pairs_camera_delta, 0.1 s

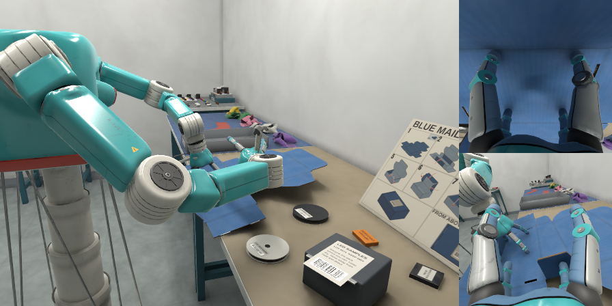R 47 13 918, -21 -14 97, 62 74 24, 126, tips 0 -73 123, 73 0 123, 0 74 123, -72 0 123. L -75 104 1060, 24 91 35, -85 2 52, 126, tips 0 73 123, 73 0 123, 0 -73 123, -73 0 124. Base. Camera 1229, 0 -96 -29

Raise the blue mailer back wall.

R: position x=+11 y=+24 z=-15 rotation rx=-0.1 ry=+0.3 rz=+0.3 thumb thumb_x=+0 thumb_y=+0 thumb_z=+0 index index_x=+0 index_y=+0 index_z=+0 middle middle_x=+0 middle_y=-3 middle_z=+2 ring ring_x=+0 ring_y=+0 ring_z=+0 | L: position x=+1 y=+8 z=+5 rotation rx=+0.7 ry=+0.3 rz=-0.8 grip=-8 thumb thumb_x=+0 thumb_y=-6 thumb_z=+2 index index_x=-5 index_y=+0 index_z=+2 middle middle_x=+0 middle_y=+1 middle_z=+1 ring ring_x=+2 ring_y=+0 ring_z=+1 | base forward=+0 left=+0 turn_left=+0.0
